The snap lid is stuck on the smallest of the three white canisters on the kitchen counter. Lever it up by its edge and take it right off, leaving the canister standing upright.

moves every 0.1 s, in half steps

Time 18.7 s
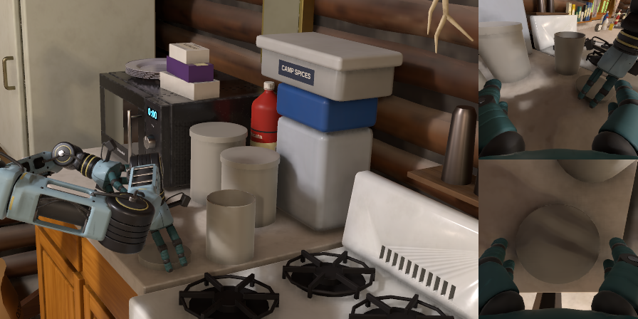C519 R461695645515599509550500413112t519422624i519579623m481579623r481422624e452642563 L445671685590528467466500406112t519584620i519415619m481415619r481585619e322678700

hold
R498496499
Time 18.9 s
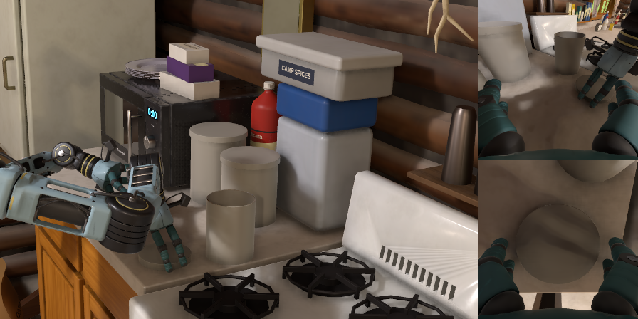C519 R461695645515599509550500413112t519422624i519578624m481578624r481422624e452642563 L445671685590528467466500406112t519584620i519415619m481415619r481585619e322678700

R498480499
R498456499
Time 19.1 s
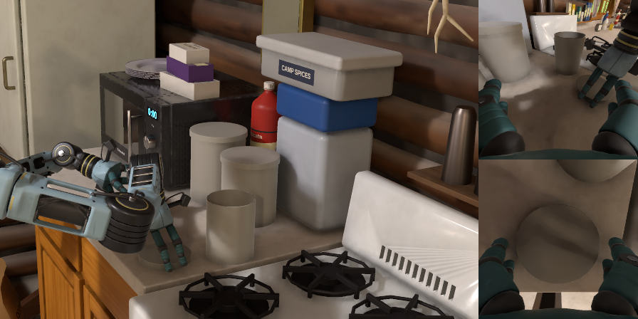C519 R461695645515599509550500413112t519422624i519578624m481578624r481422624e452641563 L445671685590528467466500406112t519584620i519415619m481415619r481585619e322678700

R495424496502500496500
R491400491508500493500
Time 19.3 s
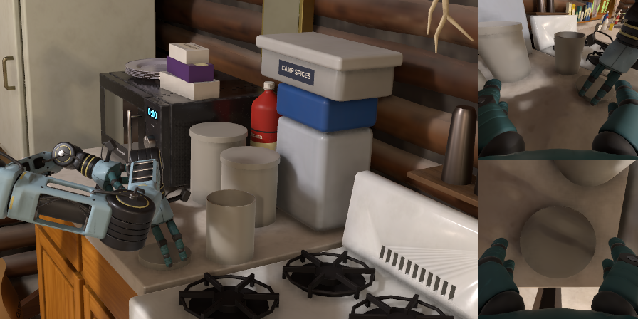C519 R461691645515598509550500413112t519422624i519578624m481578624r481422624e452640563 L445671685590528467466500406112t519584620i519415619m481415619r481585619e322678700

R483396480516500486500
R475406470525500477500
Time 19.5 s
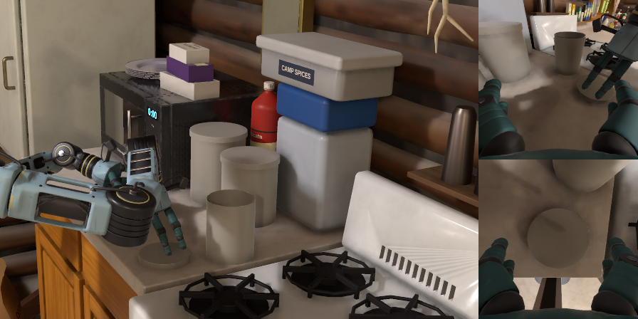C519 R460683644518598512550502413112t519422624i519578624m481578624r481422624e453637561 L445671685590527467466500406112t519584620i519415619m481415619r481585619e322678700

R468426460532500471500
R464442456535500468500
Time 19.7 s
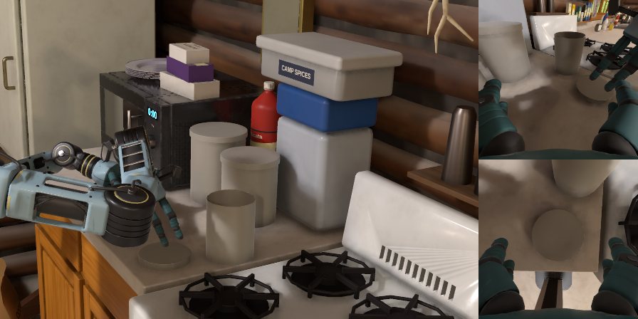C519 R459676642525595519550505414112t519422624i519578624m481578624r481422624e453635556 L445671685590527467466500406112t519584620i519415619m481415619r481585619e322678700

R464454456538500467500
R462462459537500469500
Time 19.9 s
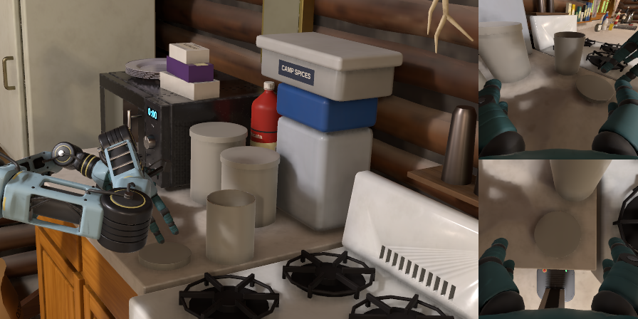C519 R456672638533590529551509414112t519422624i519578624m481578624r481422624e453635549 L445671685590528467466500406112t519584620i519415619m481415619r481585619e322678700

R465466463534500472500
R468472469528500474500
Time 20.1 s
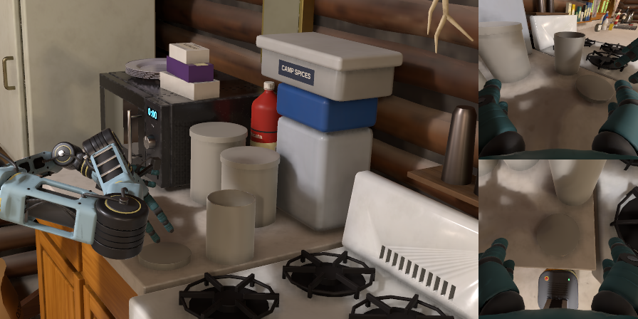C519 R454669636540584537551513415112t519422624i519578624m481578624r481422624e452635542 L445671685590528467466500406112t519584620i519415619m481415619r481585619e322678700

R477480478520500483500
hold
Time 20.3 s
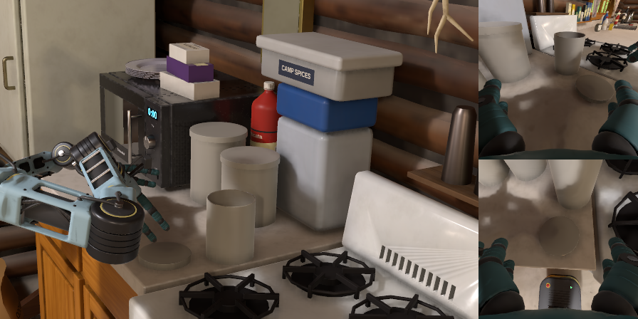C519 R452667634545579542552516416112t519422624i519578624m481578624r481422624e450635539 L445671685590528467466500406112t519584620i519415619m481415619r481585619e322678700

hold
hold
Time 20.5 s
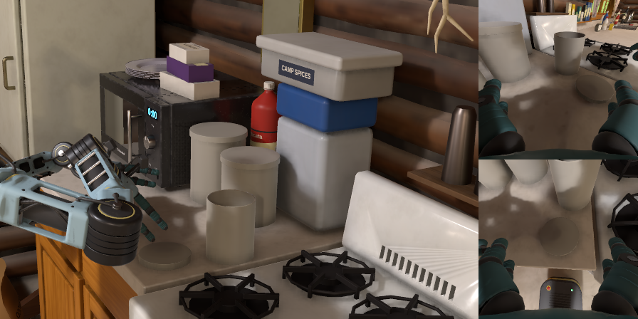C519 R451667633546577544552516416112t519422624i519578624m481578624r481422624e450635537 L445671685590528467466500406112t519584620i519415619m481415619r481585619e322678700

hold
hold
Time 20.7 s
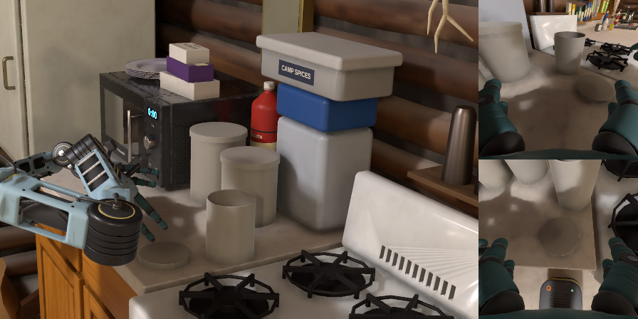C519 R451667633546577544552516416112t519422624i519578624m481578624r481422624e450635537 L445671685590528467466500406112t519584620i519415619m481415619r481585619e322678700

hold
hold
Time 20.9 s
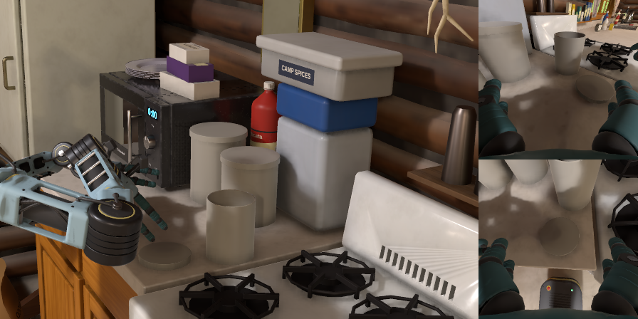C519 R451667633546577544552516416112t519422624i519578624m481578624r481422624e450635537 L445671685590528467466500406112t519584620i519415619m481415619r481585619e322678700

hold
hold
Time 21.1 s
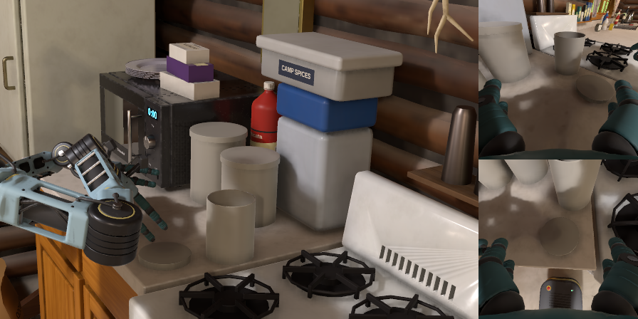C519 R451667633546577544552516416112t519422624i519578624m481578624r481422624e450635537 L445671685590528467466500406112t519584620i519415619m481415619r481585619e322678700

hold
hold
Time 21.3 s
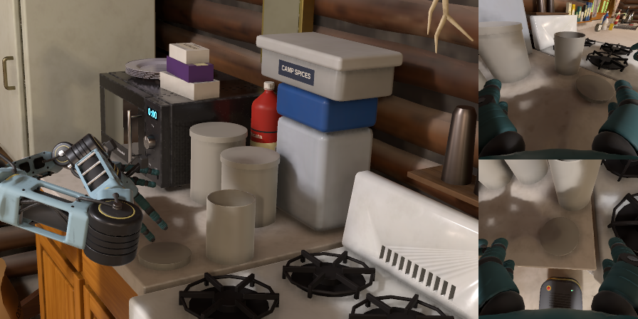C519 R451667633546577544552516416112t519422624i519578624m481578624r481422624e450635537 L445671685590528467466500406112t519584620i519415619m481415619r481585619e322678700

hold
hold
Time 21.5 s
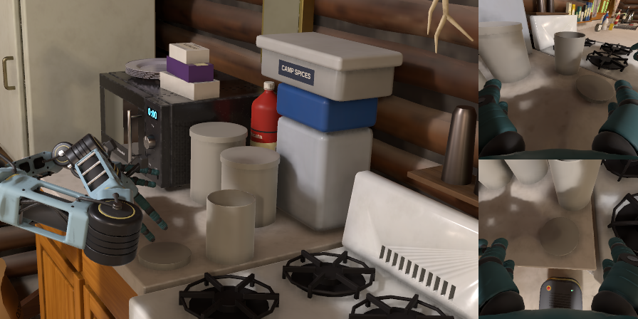C519 R451667633546577544552516416112t519422624i519578624m481578624r481422624e450635537 L445671685590528467466500406112t519584620i519415619m481415619r481585619e322678700

hold
hold
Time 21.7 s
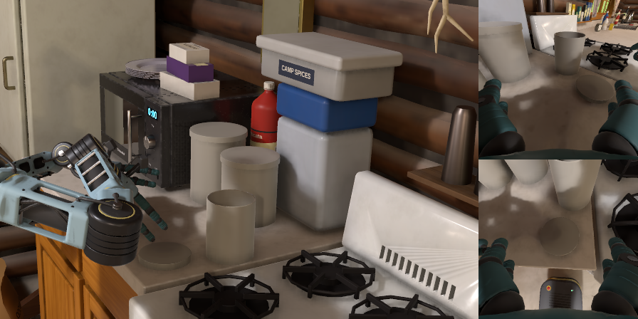C519 R451667633546577544552516416112t519422624i519578624m481578624r481422624e450635537 L445671685590528467466500406112t519584620i519415619m481415619r481585619e322678700

hold
hold
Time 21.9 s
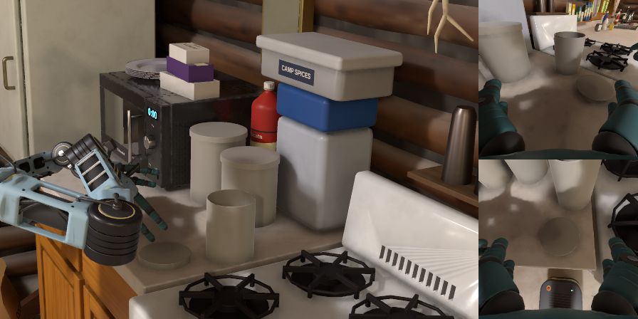C519 R451667633546577544552516416112t519422624i519578624m481578624r481422624e450635537 L445671685590528467466500406112t519584620i519415619m481415619r481585619e322678700

done
